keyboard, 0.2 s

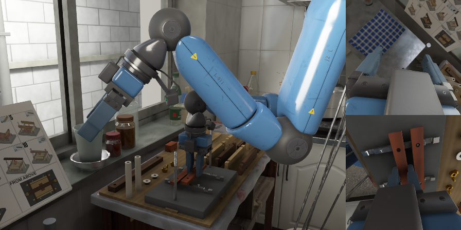R 72 419 938, 0 100 0, -88 0 47, 21. L -149 161 569, -64 76 -7, -11 0 99, 94. Base. Camera 496, 0 24 97, 100 -1 0

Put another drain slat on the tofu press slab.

R> f5 x21
